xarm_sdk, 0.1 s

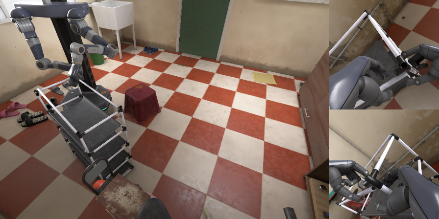R 403 210 694, 66 75 -2, 75 -66 -1, 35, tips 15 22 124, 23 72 125, 6 72 125, -10 40 66, -21 39 60. L 435 249 731, -19 17 -97, -71 65 25, 32, tips 15 -24 124, 24 -70 126, 6 -70 126, -10 -40 66, -21 -39 59. Base. Camera 1497 850 1392, -74 2 -67, 2 100 1
right.set_servo_cartesian([403.3, 210.2, 693.7, -160.6, -88.6, 29.3])
right.set_gripper_position(312)
right.move_thumb(15.1, 21.5, 124.1)
right.move_index(23.3, 71.5, 125.5)
right.move_middle(6.1, 72.0, 124.9)
right.move_ring(-9.6, 40.1, 65.6)
right.move_little(-21.0, 39.2, 59.8)
left.set_servo_cartesian([435.5, 249.4, 731.0, 165.4, 0.1, -132.5])
left.set_gripper_position(280)
left.move_thumb(14.8, -23.6, 124.4)
left.move_index(23.6, -70.3, 125.5)
left.move_middle(6.5, -70.1, 125.5)
left.move_ring(-9.8, -40.1, 66.1)
left.move_little(-21.0, -39.2, 59.3)
base.move(0.0, 0.0, 0.0)

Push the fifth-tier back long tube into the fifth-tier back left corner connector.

right.set_servo_cartesian([402.7, 210.5, 693.0, -161.7, -88.6, 30.4])
right.set_gripper_position(313)
right.move_thumb(15.2, 21.3, 124.2)
right.move_index(23.3, 71.5, 124.7)
right.move_middle(6.0, 72.1, 124.9)
right.move_little(-20.8, 39.2, 60.0)
left.set_servo_cartesian([434.4, 251.0, 731.2, 165.4, 0.1, -132.5])
left.set_gripper_position(279)
left.move_thumb(14.9, -23.6, 124.4)
left.move_index(23.6, -70.0, 125.5)
left.move_middle(6.5, -70.1, 125.6)
left.move_ring(-10.0, -40.2, 65.5)
left.move_little(-21.1, -39.3, 58.6)
base.move(-0.1, 0.1, 0.0)
